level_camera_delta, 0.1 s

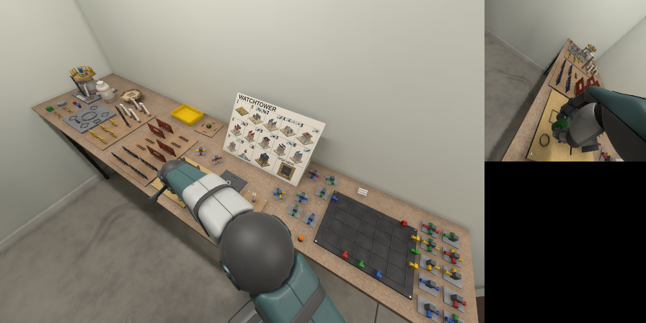R -274 634 393, 0 100 0, -65 0 76, 12, tips 16 31 124, 24 58 125, 7 58 125. Base. Head 52 50. Camera 732, 0 77 64, 100 0 0

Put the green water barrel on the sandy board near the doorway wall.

R500500500500500500488t500515495i499495498m499492497 B502500501 E499500
